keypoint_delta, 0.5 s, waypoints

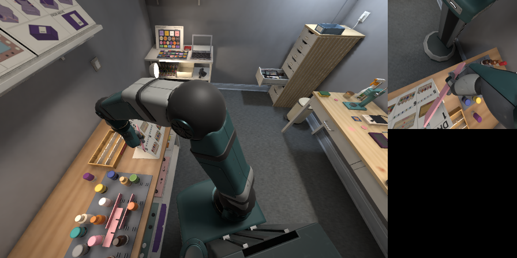R -278 534 351, -20 80 57, 27 60 -75, 0, tips 40 73 97, 20 42 117, 6 40 64. Base. Head -14 53. Camera 857, 0 80 60, 100 0 0

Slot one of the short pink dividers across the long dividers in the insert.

R500500500499501499499501499t497498502i500501500m500500500 B479502401 E501500
